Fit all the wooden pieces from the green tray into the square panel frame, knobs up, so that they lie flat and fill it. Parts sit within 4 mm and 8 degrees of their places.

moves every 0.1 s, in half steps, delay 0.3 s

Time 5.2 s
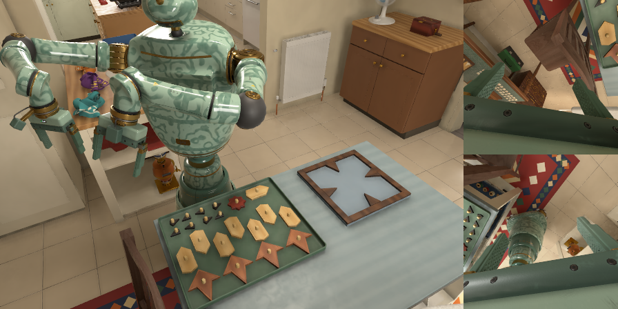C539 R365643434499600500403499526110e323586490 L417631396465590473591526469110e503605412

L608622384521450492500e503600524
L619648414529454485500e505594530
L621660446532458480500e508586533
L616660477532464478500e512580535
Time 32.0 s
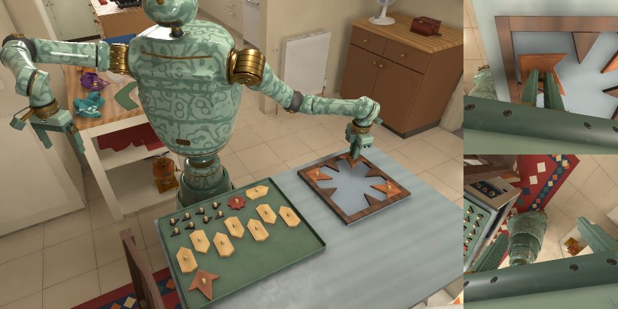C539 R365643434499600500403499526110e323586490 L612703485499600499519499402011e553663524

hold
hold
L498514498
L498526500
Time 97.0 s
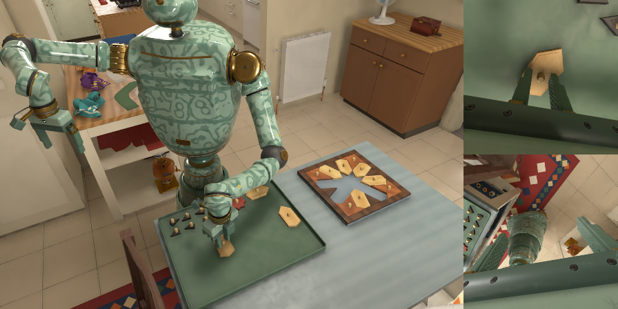C539 R364643434499600500403499526110e323586490 L482714396500600500569500572027e526673448

hold
hold
hold
L499494494
L499474494
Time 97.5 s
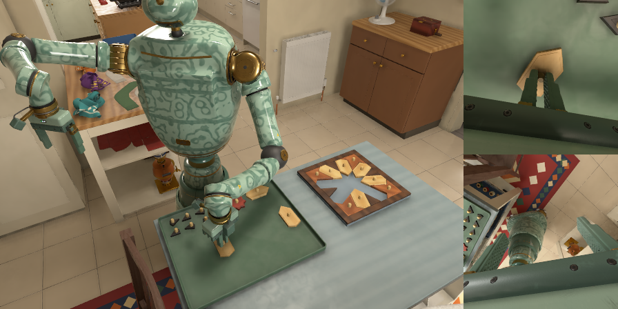C539 R365643434499600500403499526110e323586490 L482714396500600500570500572011e526673448

L514458500
L538452514500504500500e575470502
L565460527502512500500e602462517
L589480537502524500500
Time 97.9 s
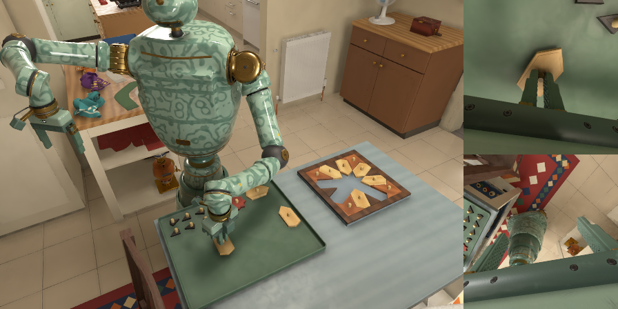C539 R364643434499600500403499526110e323586490 L482710396499600500570501572011e527672447

L603498541502532500500
L607504545502536500500e605474579
L606504545502536498500e596470586
L605504543502534498500e589466593
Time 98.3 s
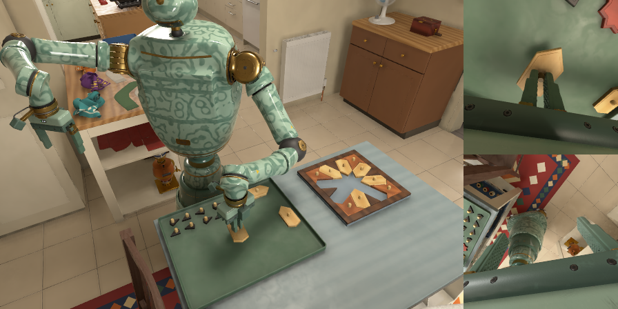C539 R365643434499600500403499526110e323586490 L497703403499600499578501563011e542667450

L607504543500534498500e581462598
L607504543500536498500e570464605
L607504543502536498500e552470609
L609504544502536498500e534478611
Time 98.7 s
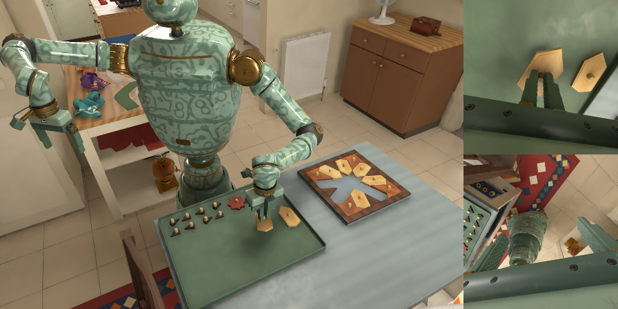C539 R365643434499600500403499526110e323586490 L516703411499600500590501545011e558662465

L609504544502534498500e520488612
L607504545502534496500e506496608
L607504545502534496500e495502601
L608504547502536498500e486506594
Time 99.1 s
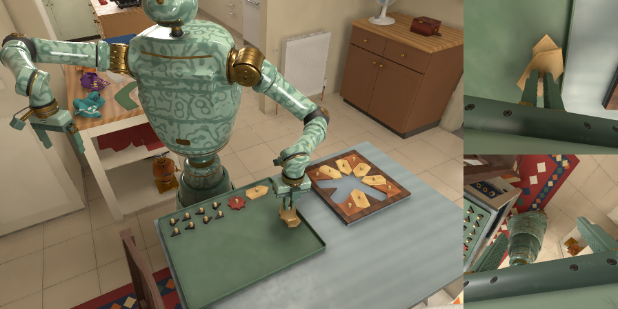C539 R365643434499600500403499526110e323586490 L540703422498600500598502517011e568658483

L610504546502536498500
L608504547502536498500
L604506545502534498500e478508561
L597508544502534498500e477512547
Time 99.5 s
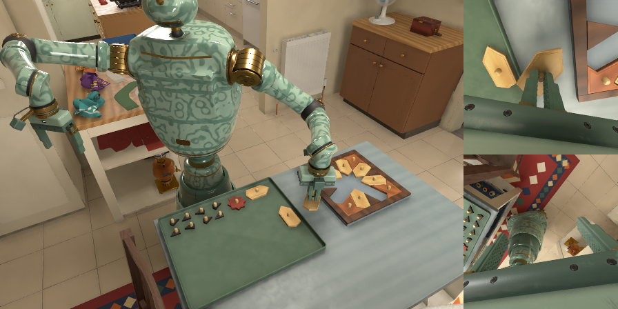C539 R365643434499600500403499526110e323586490 L562702431498600500600502492011e568658499

L583512537502528498500
L561520527502518498500
L536520514
L517514506
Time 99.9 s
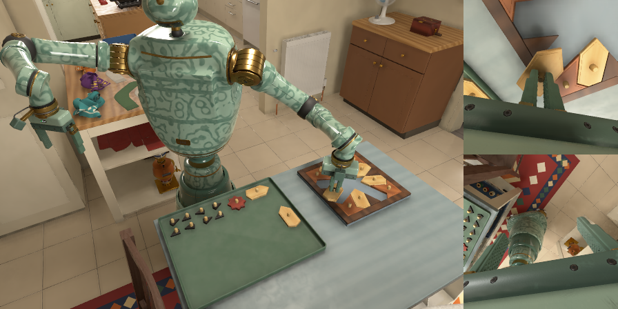C539 R365643434499600500403499526110e323586490 L582703441498600500595502468011e565660506

hold
hold
hold
L498514496
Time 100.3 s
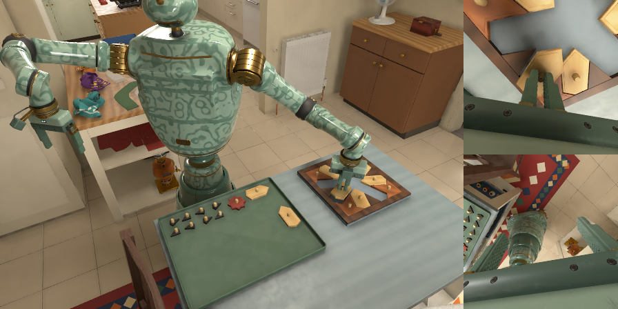C539 R365643434499600500403499526110e323586490 L589706444499600501593501464011e563661508

L498524498498502500500
L498526498
L498522498500500500500
L498520496e481514512
L500518496
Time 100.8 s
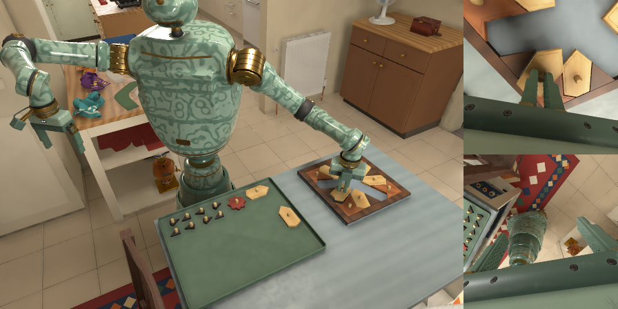C539 R365643434499600500403499526110e323586490 L589708444499600500593501463011e562663508

L500514496
L498510496
hold
hold
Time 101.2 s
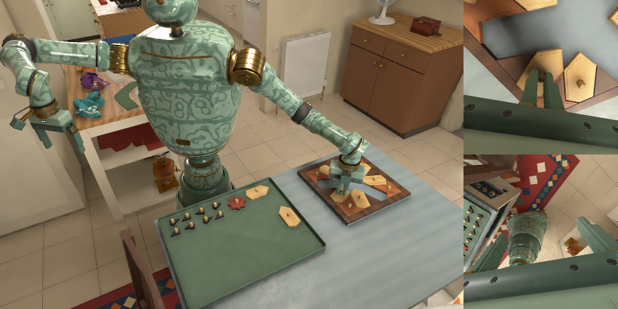C539 R365643434499600500403499526110e323586490 L589712444499600500593501463011e559665507

hold
L500504496500500500513
hold
hold
hold
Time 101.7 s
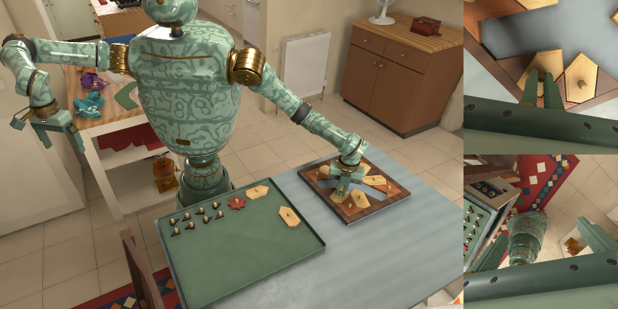C539 R365643434499600500403499526110e323586490 L589712444499600500593501463011e559666507

L498492498
L498476498
L481466490
L455470477
L430480465500500500503
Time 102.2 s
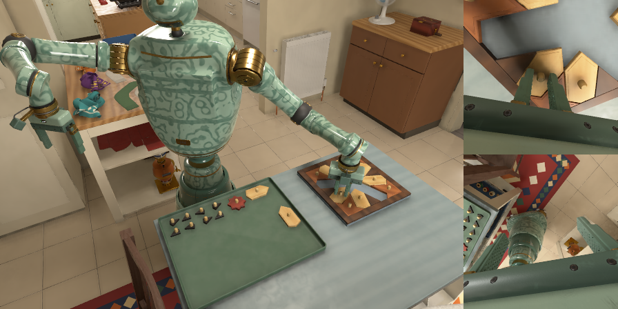C539 R365643434499600500403499526110e323586490 L589712444499600500593501463024e559666507

L411492459e502496504
L403500456e500502496
L400504455500502502500e503502488
L400504453e504500481
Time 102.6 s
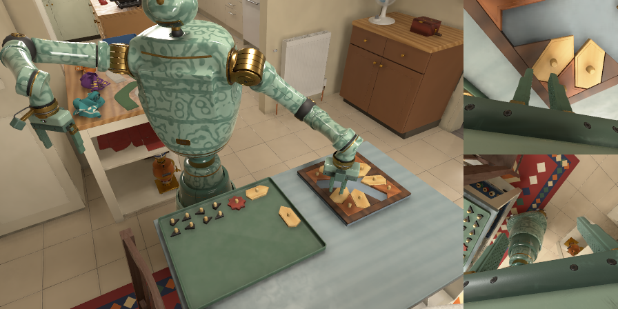C539 R365643434499600500403499526110e323586490 L581705440500600500593500463027e563662507

L400504453e505500473
L402504454e503500470
L407506458e500502468
L422514464e493508475
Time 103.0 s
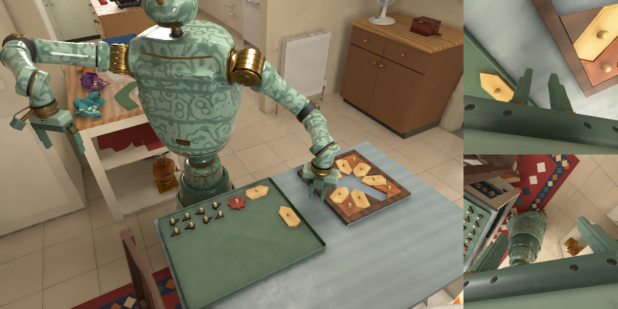C539 R365643434499600500403499526110e323586490 L563705433501600500593500463027e564662500

L443524474e485518492
L466524482e483518508
L485516490500502502500
hold
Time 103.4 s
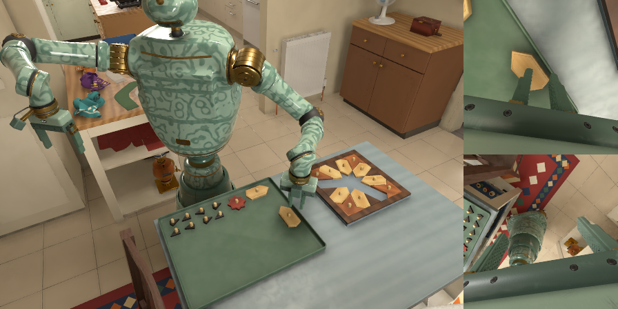C539 R365643434499600500403499526110e323586490 L543706424501600501593499463027e565662489

L498504498500500502500
hold
hold
hold
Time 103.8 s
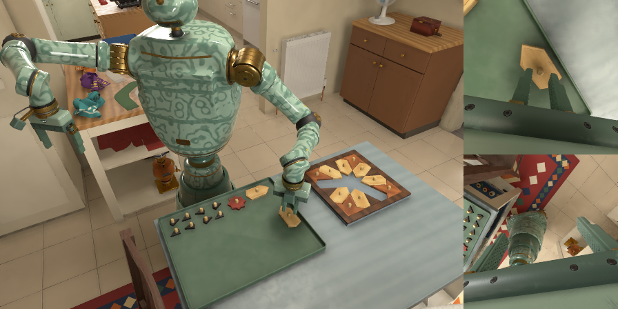C539 R365643434499600500403499526110e323586490 L539709423500600501592500462027e562665487

L500518496
L500532496
L498532496500502500500
L498524498
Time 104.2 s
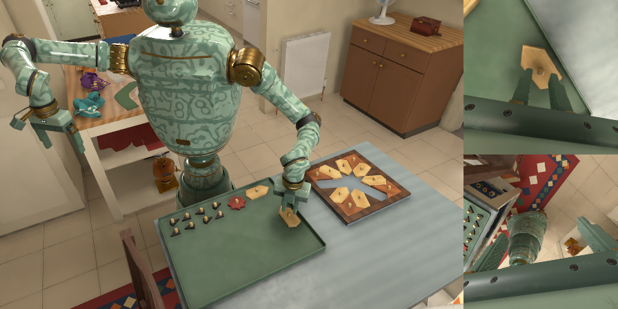C539 R365643434499600500403499526110e323586490 L539709423500600501593501462027e562665487

L498514498
hold
L498504496
L498504496500500500473
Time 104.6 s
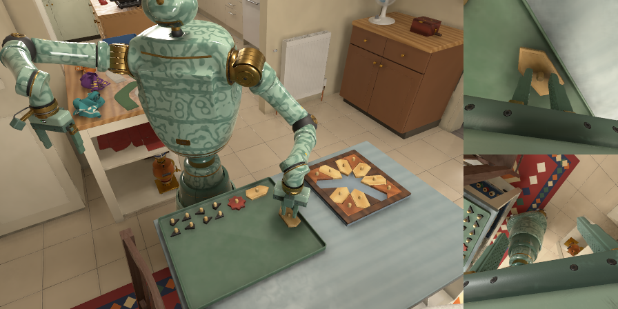C539 R365643434499600500403499526110e323586490 L539714423500600501592501461027e559668488

hold
hold
hold
L500500496
L500482496
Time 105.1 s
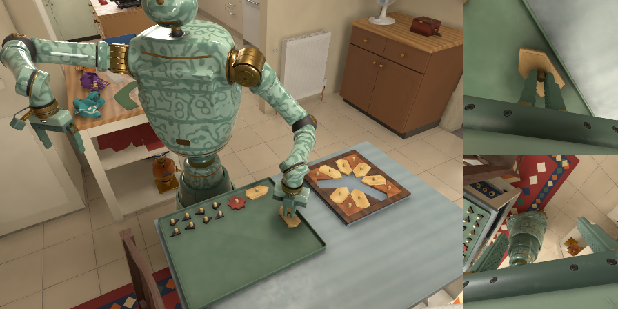C539 R365643434499600500403499526110e323586490 L539714423500600500592501461011e559668488

L504462498e528474515
L529452505502498500500e537464526
L558454514502494500500e537460544
L587470521502490500500e525470564
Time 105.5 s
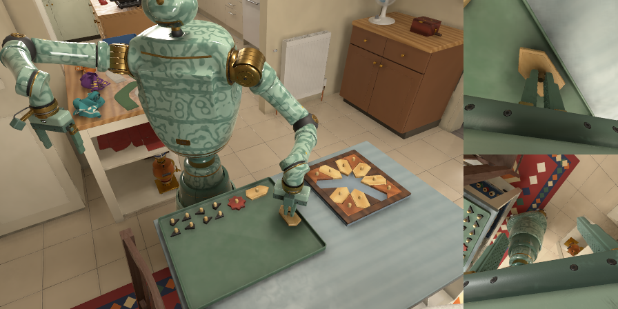C539 R365643434499600500403499526110e323586490 L539711423500600500592500461011e560667488

L606488527500486500500e508486572
L612500528500484500500e498496571
L614504530502482498500e493500561
L614504530502482498500e492500551
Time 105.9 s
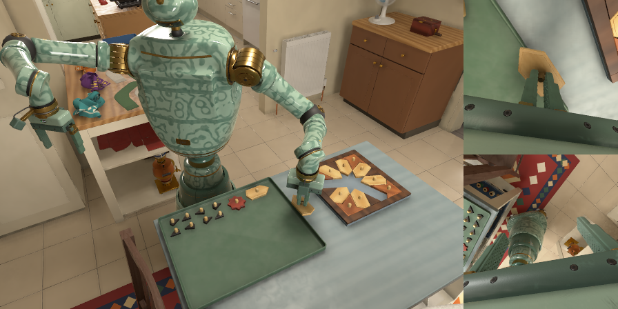C539 R365643434499600500403499526110e323586490 L552703426499600501594501466011e566661492

L614506530500482498500e490502541
L614506530500482498500e493502531
L614504530502482498500e496500521
L614504530502484498500
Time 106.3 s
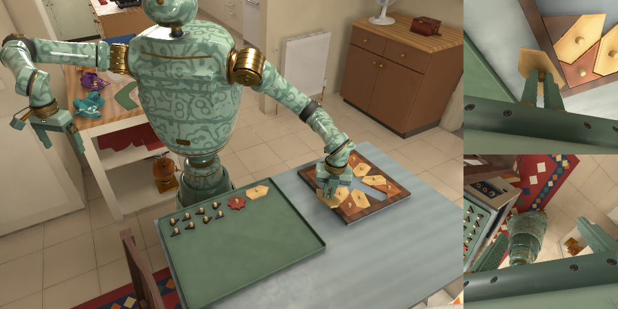C539 R365643434499600500403499526110e323586490 L576702433498600500598502478011e566660500

L614504530500484498500
L608508528500482498500
L597510526500484498500
L577516520500488498500
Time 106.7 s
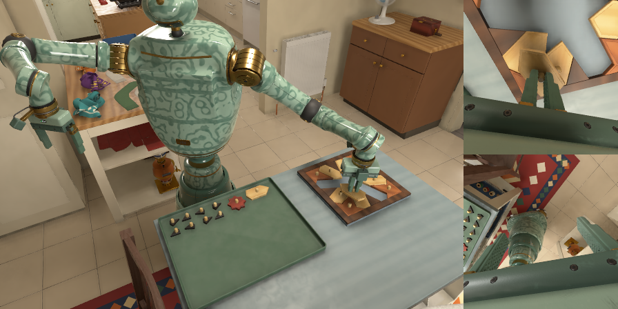C539 R365643434499600500403499526110e323586490 L599702439498600500599502490011e567659500

L552520512e499502492
L527518505502498498500
hold
hold
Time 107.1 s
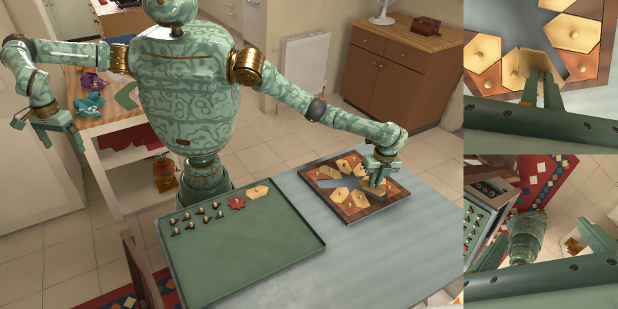C539 R365643434499600500403499526110e323586490 L616704444498600499600502499011e569656496

hold
L500516496
L502526496
L500528496
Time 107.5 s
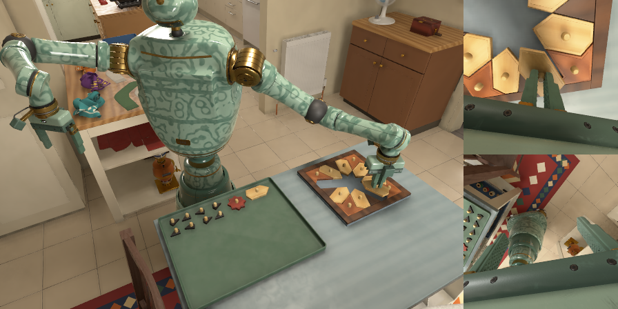C539 R365643434499600500403499526110e323586490 L620705445499600500600501500011e569657494

L500524498
L500520498
L500518496
L498514496
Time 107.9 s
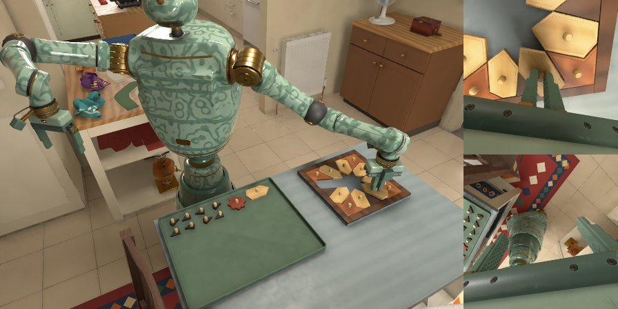C539 R365643434499600500403499526110e323586490 L620709445499600500600501500011e569658493

L498510496
hold
hold
hold
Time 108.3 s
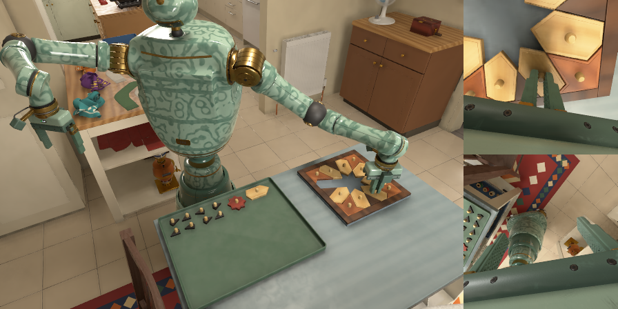C539 R365643434499600500403499526110e323586490 L620712445499600500600501500011e568659493

L500504498500500500513
hold
hold
hold
L500496496
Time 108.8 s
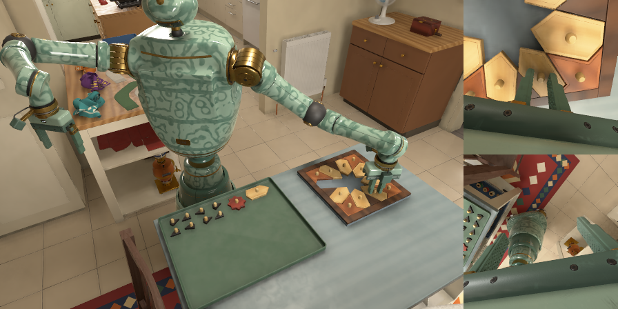C539 R365643434499600500403499526110e323586490 L620712445499600500600501500024e568659493

L500482496
L500470498
L500466498
L500474498
L500488496
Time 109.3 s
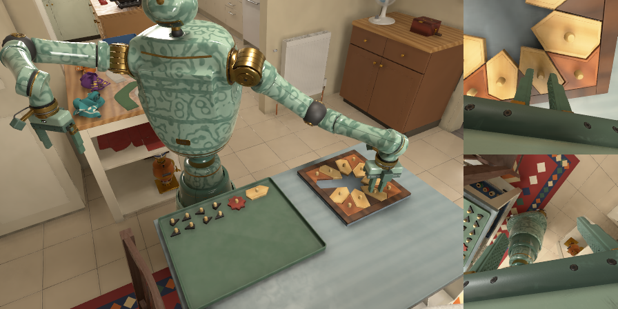C539 R365643434499600500403499526110e323586490 L620710445499600500600501500024e568658493

hold
hold
hold
R500500496
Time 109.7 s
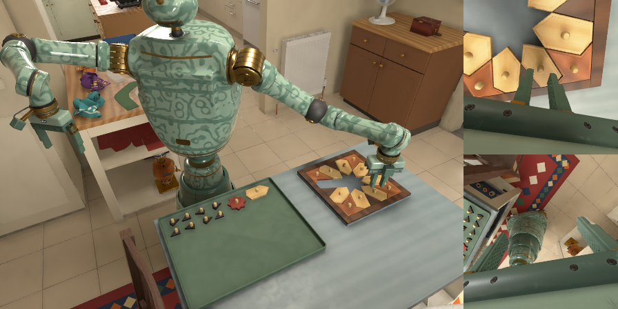C539 R365643434499600500403499526110e323586490 L620705445499600500600501500024e569657494

R500494496e492494521 L500504498e495498513
R500486498e492488521 Le495492511
R498478498e492480523 Le493486511
R498472498500500500500e494472523 L500506496e493480511
R500466496e494466523 Le493476511
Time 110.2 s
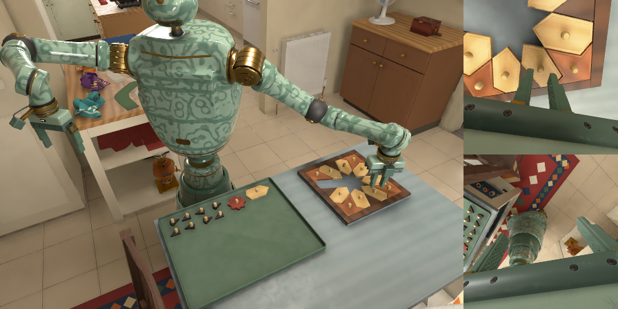C539 R365641434499600500403499526110e323585490 L620705445499600500600501500024e569656494

R499464494e496462523 Le493472511
R499462494e496458523 L498504498e493470511
R500462496e496458523 Le493468511
R500464496e494460523 Le493470509
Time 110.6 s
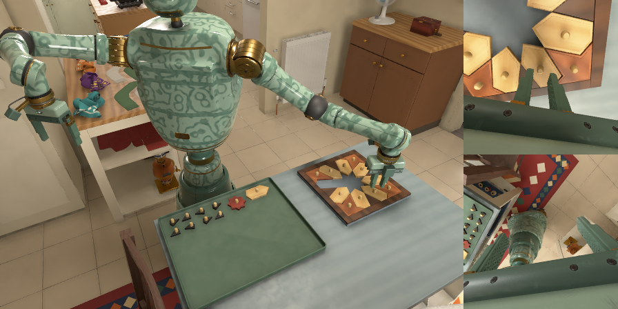C539 R365635434499600499403499526110e323581491 L620705445499600500600501500024e568652493

R498470496e494466523 L500502496e495474511
R498476496e494470521 Le497478512
R499482494e492476521 Le497482512
R499488494
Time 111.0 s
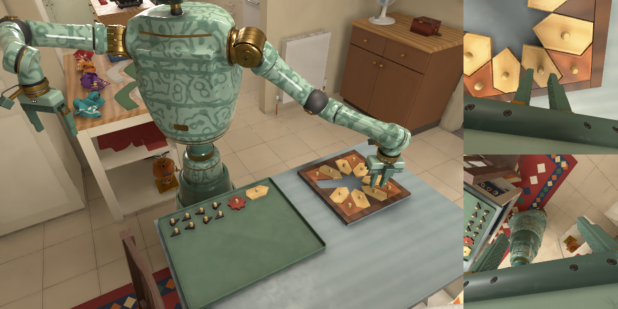C539 R365626434499600499403499526110e324573491 L620705445499600500600501500024e567645492

hold
hold
hold
L500502498
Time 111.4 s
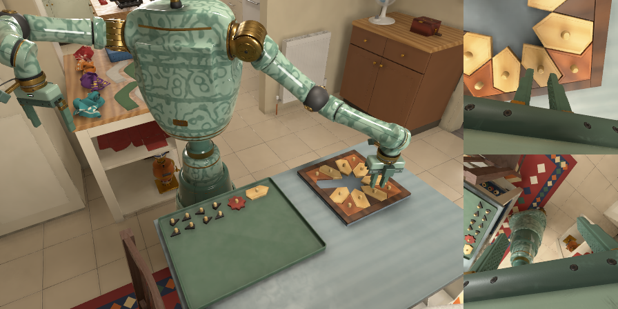C539 R365623434499600500403499526110e325569491 L620705445499600500600501500024e566641490

hold
L496502498500502500503
L478502498500506500500
L458502501500512500500
L434502503500520500500
L416502503500526502500
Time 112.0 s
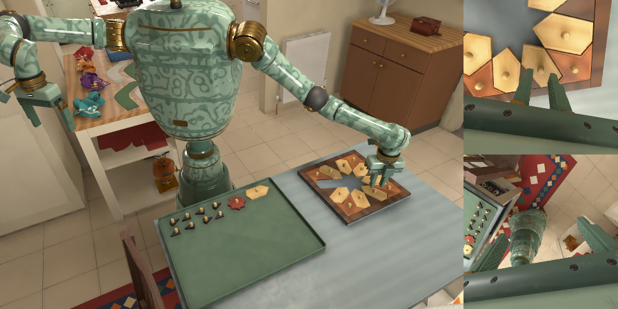C539 R365623434499600500403499526110e325569491 L620705445499600500600501500027e566642491

L402502505502530502500
L394502506502532502500
L390504506500534502500
L388504506500532502500e457516565
